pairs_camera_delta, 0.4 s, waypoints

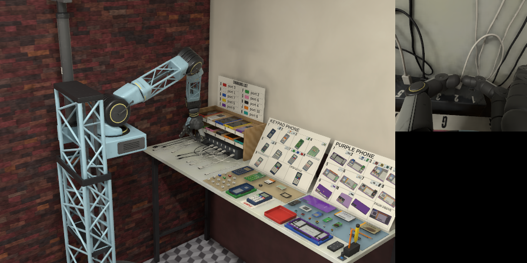R -3 59 2878, 10 88 46, -70 -27 66, 3, tips 0 -14 158, 30 122 159, 0 12 160, -30 118 163. Camera 1063, 1 -94 -34

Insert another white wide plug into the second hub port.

position x=+11 y=-4 z=+8 rotation rx=+0.2 ry=-0.1 rz=-0.2 thumb thumb_x=+0 thumb_y=+0 thumb_z=+0 index index_x=+0 index_y=+3 index_z=-2 middle middle_x=+0 middle_y=+0 middle_z=+0 ring ring_x=+0 ring_y=+5 ring_z=-4
